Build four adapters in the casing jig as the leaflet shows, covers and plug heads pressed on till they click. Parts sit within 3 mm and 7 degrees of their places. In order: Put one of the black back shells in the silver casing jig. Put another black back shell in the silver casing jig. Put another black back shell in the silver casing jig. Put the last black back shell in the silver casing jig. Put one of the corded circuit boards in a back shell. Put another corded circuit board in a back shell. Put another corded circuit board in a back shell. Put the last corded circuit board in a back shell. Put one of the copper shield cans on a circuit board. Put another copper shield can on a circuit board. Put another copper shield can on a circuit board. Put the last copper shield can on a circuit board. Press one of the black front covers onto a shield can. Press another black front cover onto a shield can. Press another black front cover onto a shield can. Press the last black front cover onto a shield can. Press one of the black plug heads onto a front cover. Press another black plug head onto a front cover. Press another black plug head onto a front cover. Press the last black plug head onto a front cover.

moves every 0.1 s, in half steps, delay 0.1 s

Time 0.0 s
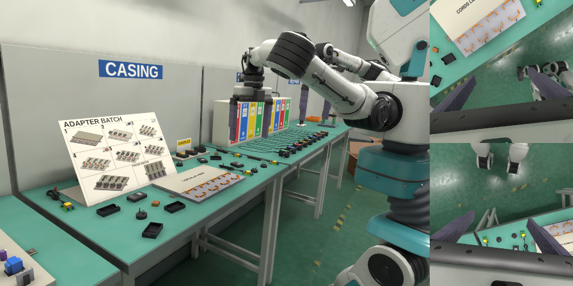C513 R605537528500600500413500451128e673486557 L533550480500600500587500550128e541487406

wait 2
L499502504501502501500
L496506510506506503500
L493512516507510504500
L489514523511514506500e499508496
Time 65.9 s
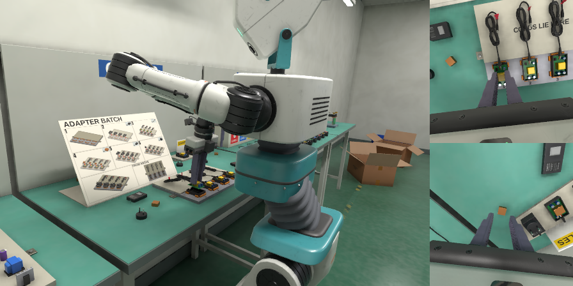C513 R509595629498599514400500490039e571512578 L488594483489599508559500580017e444500431

hold
L499500501
hold
hold
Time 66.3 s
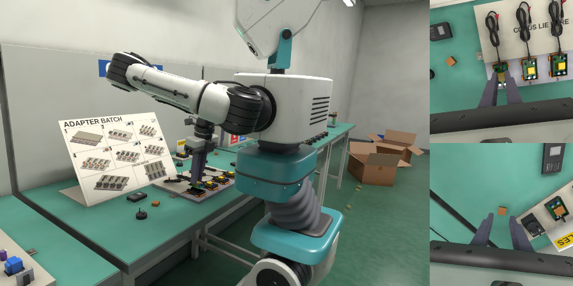C513 R509595629498599514400500490039e571512578 L488594484489599508559500580017e444500431

hold
hold
hold
hold
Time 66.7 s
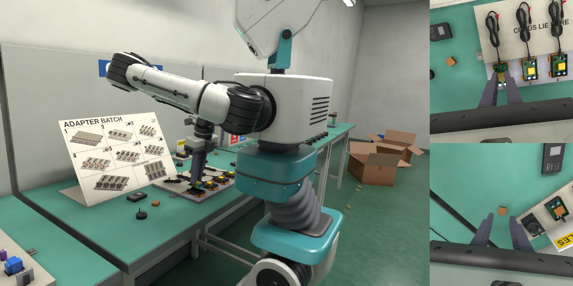C513 R509595629498599514400500490039e571512578 L488594484489599508559500580017e444500431

R500506500500508500500 L500510500500498500500
R499512499500514500500 L500522500
R499522499 L500522500
R499528499 L500514500
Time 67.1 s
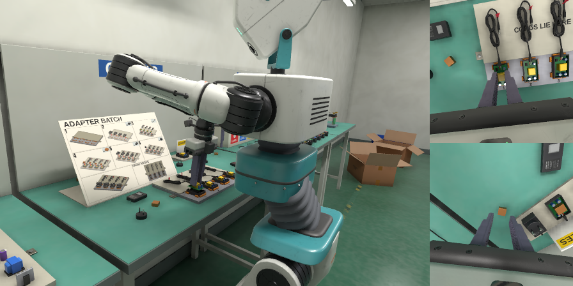C513 R509597629499599514400500496039e570512578 L488596484489599508559500581017e443501431

R500530500 L500508500
R500530500 L500510500
R500526500 L500512500
R500522500 L500516500
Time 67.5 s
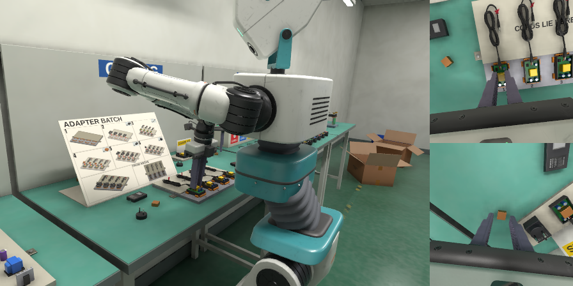C513 R509603629499599514400500496039e569515578 L488598484488599508559500581017e443503432

R500512500 L500514500
R500504500
hold
hold
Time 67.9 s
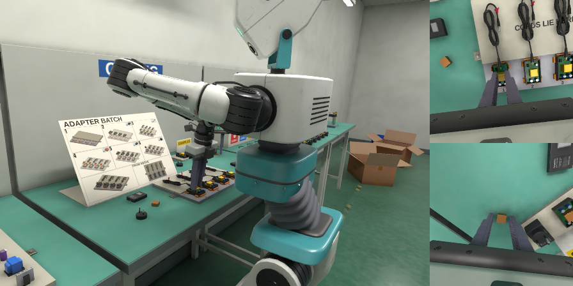C513 R509606629499599514400500496039e568517578 L488600484488599508559500581017e443504433

hold
hold
R499500501
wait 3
L500494500
L500482500
L500470500
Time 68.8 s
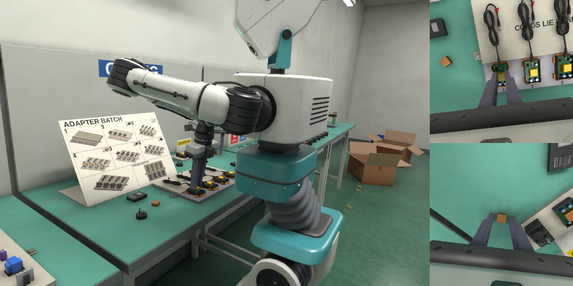C513 R509606629499599514400500496039e568517578 L488599484489599508559500581017e443503432

L500468500e501474490
L500480500
L500494500
hold
